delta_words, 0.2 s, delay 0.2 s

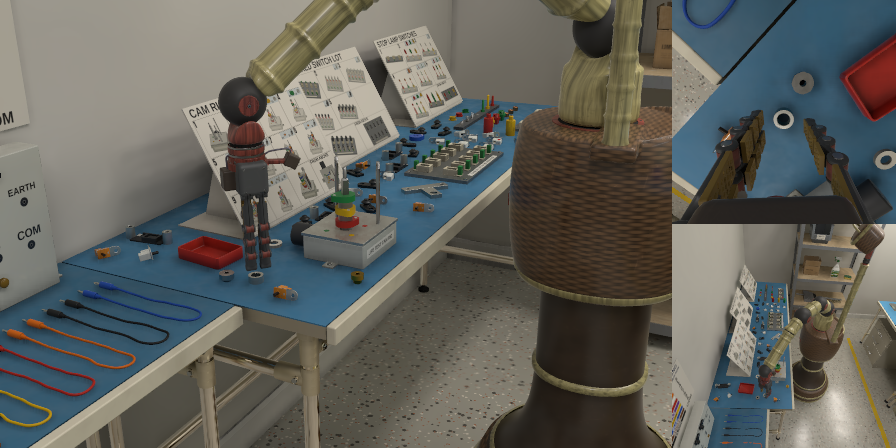R -162 556 1330, 1 100 0, -34 0 94, 47. Base. Camera 615, -1 35 93, 100 2 0

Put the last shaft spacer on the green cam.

R left 1 down 35 near 2 B500500500
